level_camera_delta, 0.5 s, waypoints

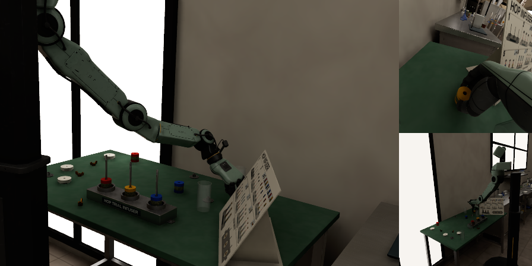R 183 618 1590, 24 95 19, 62 0 -79, 34, tips 20 28 148, 31 81 150, 8 81 150, -13 48 76. Base. Camera 660, 1 23 97, 100 -5 0

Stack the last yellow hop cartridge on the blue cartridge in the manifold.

R500454500500500500485t501519496i499492498m500492497r500501494 B500500500
